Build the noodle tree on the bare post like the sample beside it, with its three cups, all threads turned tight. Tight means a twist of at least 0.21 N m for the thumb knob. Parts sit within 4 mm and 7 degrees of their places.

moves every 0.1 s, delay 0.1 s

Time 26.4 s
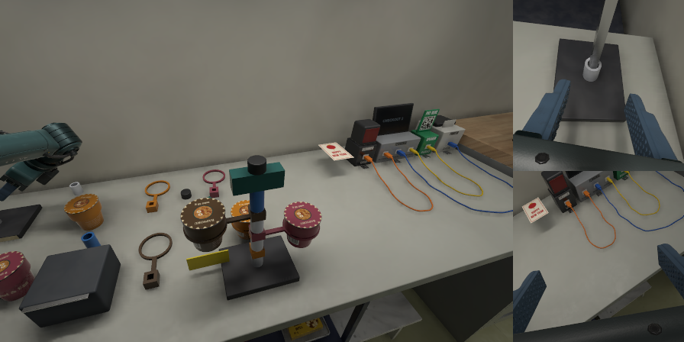C534 R612538317513557581599500484110e633537210 L344594365418557491489500599055e386540298 E514534

L498502500
hold
hold
hold
hold
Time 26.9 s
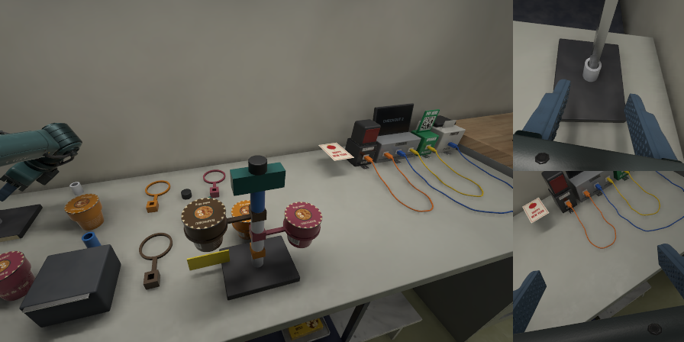C534 R612538317513557581599500484110e633537210 L344594365419557491489500599055e387540298 E514534

L514500502500500499500
L530500505501499498500
L542500507501498498500
L549501507500498498500
L552502508499498497500
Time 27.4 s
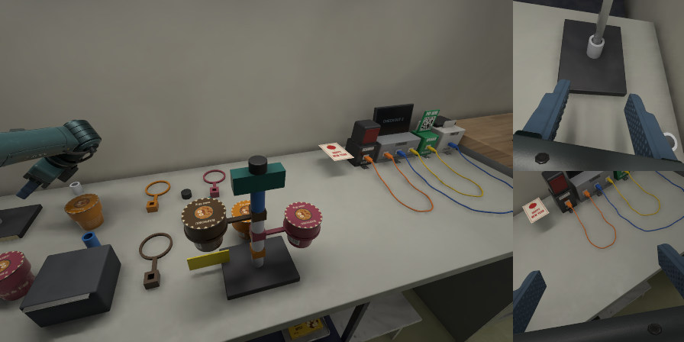C534 R612538317513557581599500484110e634537210 L358594367420560490488500599055e389540301 E514534

L552503508500498497500
L552506508500498497500
L551508508500499497500
L551511508500499497500e527502519
L550514507500498497500
